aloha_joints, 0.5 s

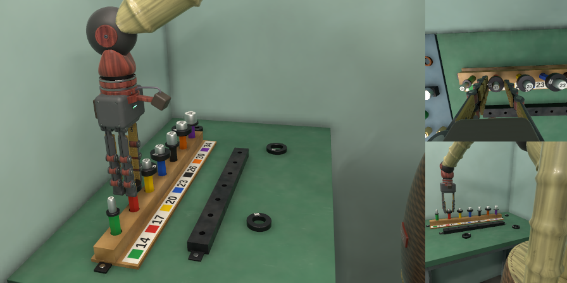R joints -15 41 16 62 0 60 15, 752 192 905, 1 0 -100, 0 -100 0, 39. Torso joints 166. Camera 419 789 1268, 24 -88 -40, -97 -25 -3
[-0.260, 0.719, 0.273, 1.089, 0.000, 1.048, 0.257, 0.30, 0.166]

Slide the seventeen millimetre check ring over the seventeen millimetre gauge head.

[-0.260, 0.719, 0.274, 1.090, 0.000, 1.046, 0.258, 0.41, 0.166]
